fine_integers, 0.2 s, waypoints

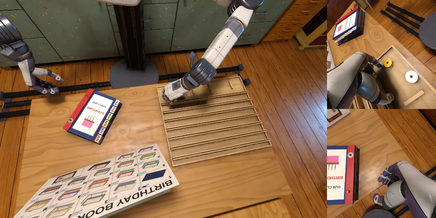R 529 -153 102, -16 59 -79, 67 -52 -53, 31, tips 15 24 124, 21 70 125, 4 70 125, -13 71 121, -27 73 109. L 471 329 31, -3 16 -99, -17 97 17, 50, tips 15 -3 124, 15 -92 125, 7 -44 74, -10 -40 66, -21 -39 60. Base. Camera 815 269 656, -40 3 -92, -11 99 8
52872,-15275,10199,-22854,-9753,-1123,3093,1509,2399,12408,2092,6954,12500,388,7029,12509,-1262,7065,12145,-2736,7271,10901,47125,32900,3054,2697,-31031,-2587,4986,1517,-285,12417,1518,-9162,12509,654,-4381,7447,-960,-4006,6591,-2101,-3873,5993,0,0,0

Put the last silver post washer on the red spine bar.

52879,-15270,10202,-22849,-9752,-1127,3080,1506,2406,12408,2088,6963,12485,390,7025,12512,-1260,7068,12142,-2727,7270,10903,46967,34171,3059,2717,-31014,-2660,4931,1552,-220,12380,1515,-9047,12523,655,-4381,7457,-969,-4078,6518,-2074,-3870,5994,0,1,1
